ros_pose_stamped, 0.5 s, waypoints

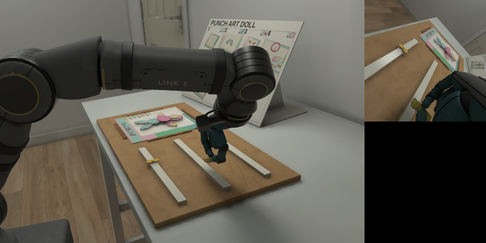R 496 35 829, 0 0 -100, -15 99 0, 0, tips 15 30 90, 16 48 91, 5 37 55. Camera 334 -497 1129, 18 91 -36, 97 -22 -7
pose: {position: {x: 0.4957, y: 0.0347, z: 0.8291}, orientation: {x: -0.077, y: 0.997, z: -0.001, w: 0.002}}
gripper: {position: 0.0002}
thumb: {thumb_x: 0.0150, thumb_y: 0.0297, thumb_z: 0.0903}
index: {index_x: 0.0155, index_y: 0.0476, index_z: 0.0914}
middle: {middle_x: 0.0053, middle_y: 0.0374, middle_z: 0.0553}

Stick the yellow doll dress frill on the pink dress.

pose: {position: {x: 0.4847, y: 0.1073, z: 0.8362}, orientation: {x: 0.091, y: 0.996, z: 0.002, w: 0.004}}
gripper: {position: 0.0000}
thumb: {thumb_x: 0.0150, thumb_y: 0.0343, thumb_z: 0.0886}
index: {index_x: 0.0160, index_y: 0.0431, index_z: 0.0897}
middle: {middle_x: 0.0053, middle_y: 0.0374, middle_z: 0.0544}
